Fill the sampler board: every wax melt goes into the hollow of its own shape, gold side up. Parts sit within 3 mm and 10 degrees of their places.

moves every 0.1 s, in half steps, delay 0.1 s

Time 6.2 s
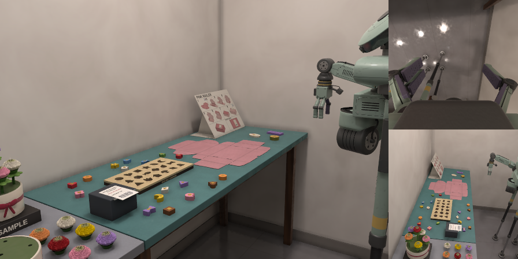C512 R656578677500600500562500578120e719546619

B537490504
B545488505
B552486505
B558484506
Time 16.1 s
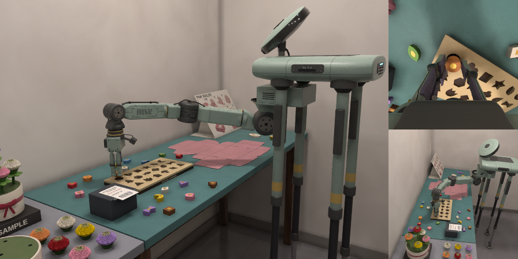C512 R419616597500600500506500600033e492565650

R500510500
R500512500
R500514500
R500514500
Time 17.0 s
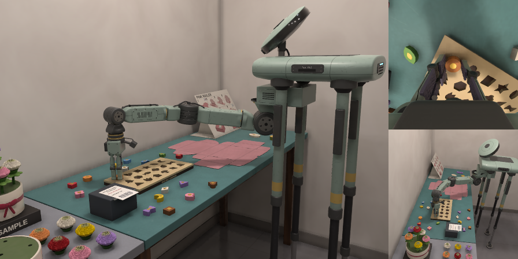C512 R419620597500600500506500600033e491567651

R502506500502500500505
hold
hold
R500498500
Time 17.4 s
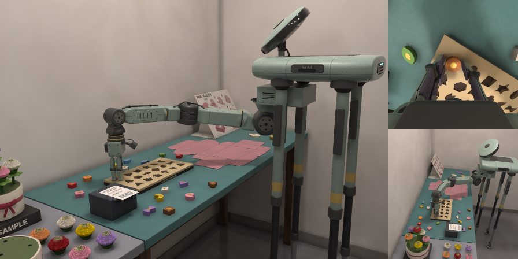C512 R419620597500600500506500600039e491567651

R500488500
R502474498
R510458492500494500500
R524452485500486500507
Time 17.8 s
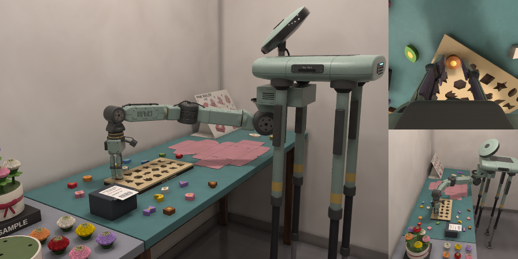C512 R420617597500600500506500600039e491566651

R551464471500470500500
R577482458500454500500e503484536
R599494442500438500500e505488538
R611498434500432498500e503492524
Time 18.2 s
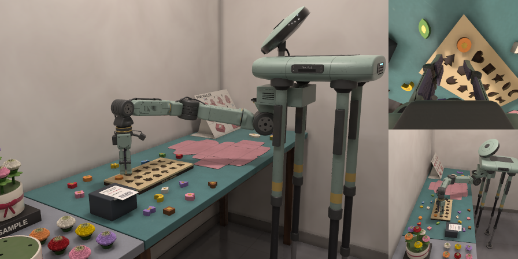C512 R431611590499600501481499598046e492562655

R620500431500428498500e502498512
R624502431500426498500
R619502433500426498500e498504488
R622500431500424496500e498500478
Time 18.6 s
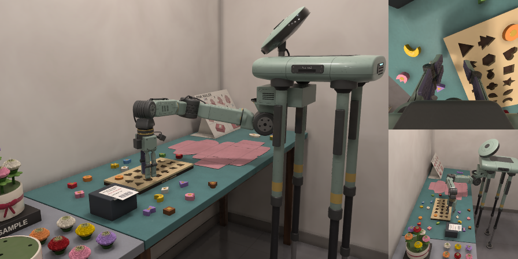C512 R455611576499600500436499577046e492561658

R622500429500424496500e499500466
R620502431500426498500e499502460
R613506434500432498500e499506454
R599510442500440498500e499508454
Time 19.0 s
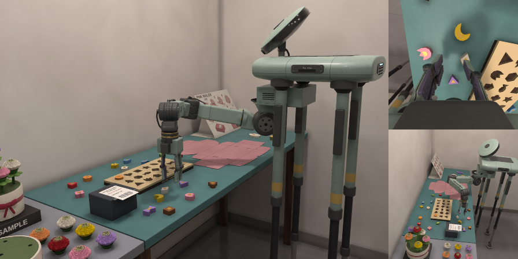C512 R480611563499600500406499534046e492561652

R575522456500454498500
R551532471500470498500
R526534487498486498500
R508524494
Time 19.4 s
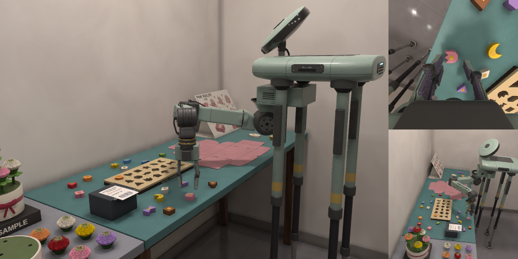C512 R494616555500600501400500506046e492564644

R500512500500500500500
hold
R500500500
hold
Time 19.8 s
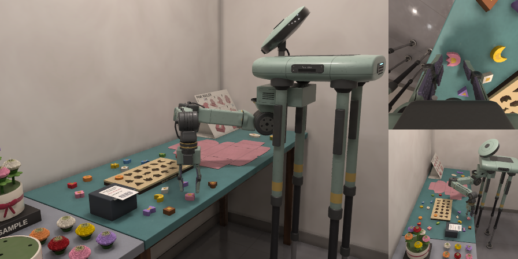C512 R494618554500600501400500505046e492566644

R498502500
R500514498
R500526498
R500528498
R500522500498500500484
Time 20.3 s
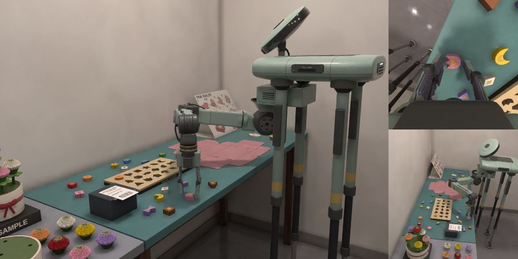C512 R494622554500600501400500505046e492567644

R500512500
hold
R500500500
hold
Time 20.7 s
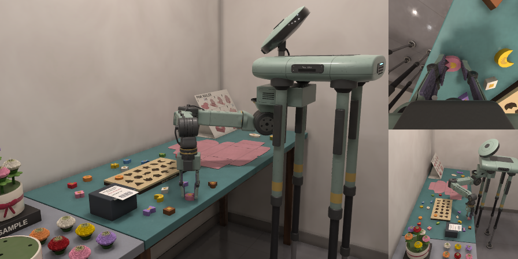C512 R494624554500600500400500505034e491569644

hold
R500498500
R500490500e502486498
R500476500
R498454502500496500500
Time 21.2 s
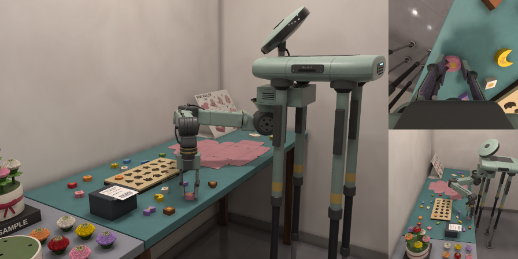C512 R494623554500600500400500505034e491568644

R496436506500490500500
R488436512502474500500
R478450520502458500500
R467472527500442500500e499492524
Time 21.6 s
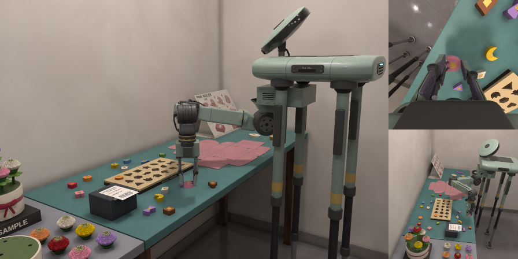C512 R493611556500600500400500493034e492563645

R457488537500430500500e497504532
R449498545500426500500e497510540
R441502553500422500500e497516542
R437502557500420500500e499512544
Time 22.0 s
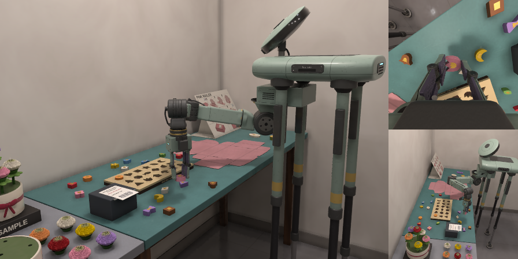C512 R483608563500600500415500447034e492564651

R439500557500422500500e501510544
R439500557500422500500e505492544
R435500557500422502500e507482542
R437500557500422502500e505492536
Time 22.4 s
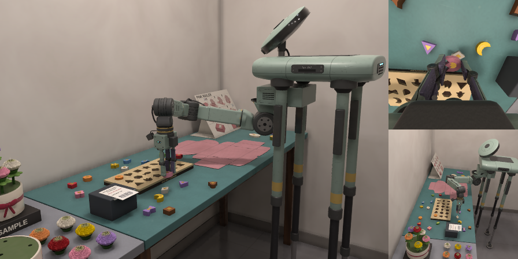C512 R470608575501600500456500410034e492565660

R439500557500422502500e503504532
R441500553500422500500e503508528
R443500549502422500500e504510522
R455504541502426500500e502506514
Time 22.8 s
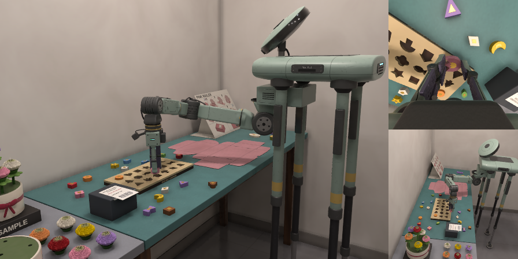C512 R458608586500600500509500400034e493565667

R465510531500434502500
R476520521500450502500
R484530514500468500500
R494530506
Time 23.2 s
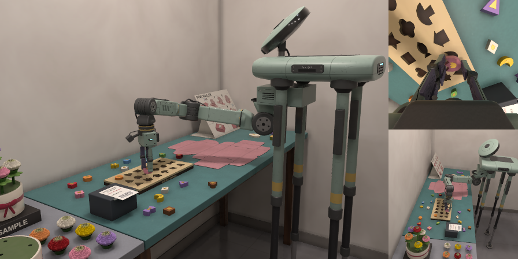C512 R451611592500600500548500412034e493567670

R498522502500494500500
R500510500
R500504500
hold
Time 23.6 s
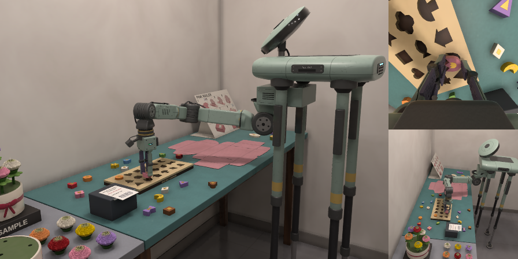C512 R451615593500600500553500415034e493570671

hold
R502506500
R504512500
R502514502
R500512500
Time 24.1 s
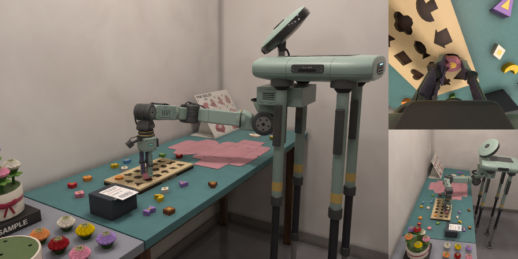C512 R451616593500600500552500415034e493571671

R500514500
R500514500
R500510500
hold
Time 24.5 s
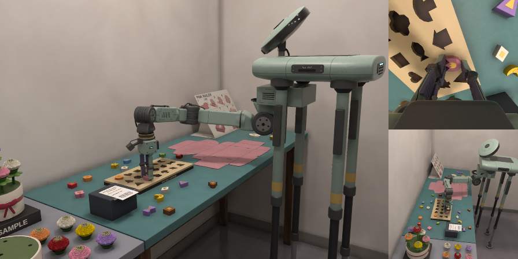C512 R451619593500600500552500415034e493572672

hold
hold
R500504500
R500506500500500500510
R500506500500500500505
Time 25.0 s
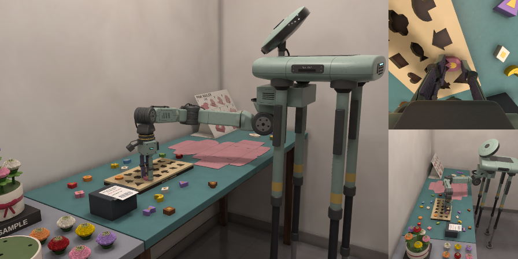C512 R451620593500600500552500415034e493573672

hold
hold
R500498502
R500488500e502486502
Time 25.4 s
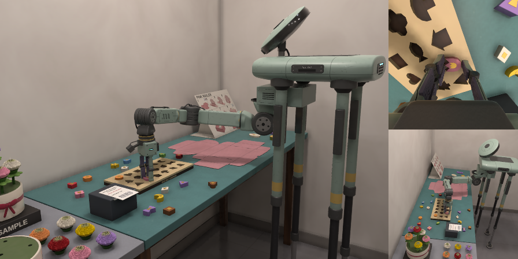C512 R451620593500600500552500415039e493573672

R502474498
R504460488
R511454474500502500510
R521464446500504500500
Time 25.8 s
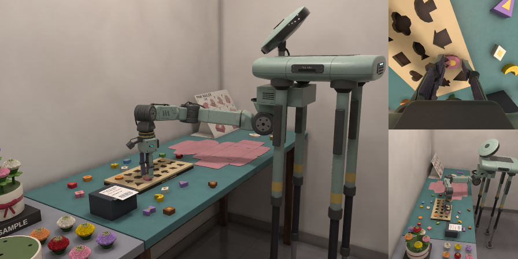C512 R451616592500600500552500415039e493570671

R532480419500508500500
R540496395500512500500e492488418
R545500383500514500500e496486408
R545504381500512500500
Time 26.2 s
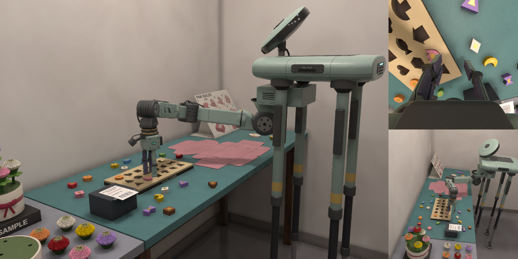C512 R457611577500600500548500412049e491567659

R540510393500510500500
R532524421500508500500
R521534448498506500500
R509532476
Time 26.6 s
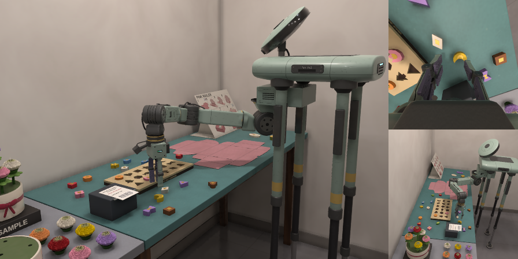C512 R466613556500600501541501409049e492567640

R502522490
R500510500
R500504502
hold
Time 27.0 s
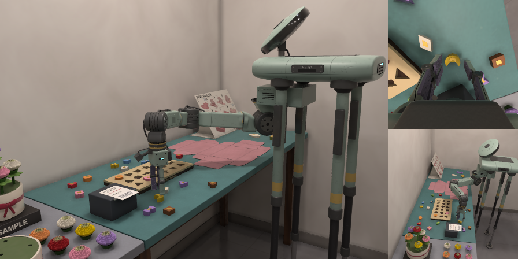C512 R467618553500600500540500408049e492570638

hold
R500514500
R500528500e500506506
R498532502
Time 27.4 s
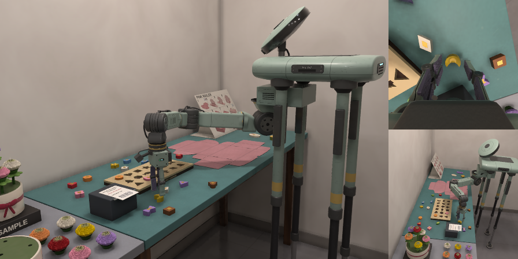C512 R467620553500600500540500408049e492571639

R498522502500500502485
R500512500
hold
hold
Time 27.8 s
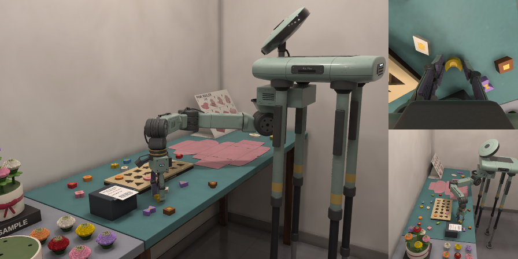C512 R467624553500600500540500408040e492572640

hold
hold
R500498500
R500488500
R500472500
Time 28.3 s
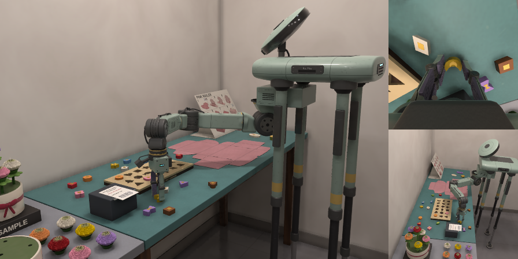C512 R467624553500600500540500408038e492572639

R500450506500504500500
R500434514500512500500
R497436534500530498500
R495452554502546498500e499472544
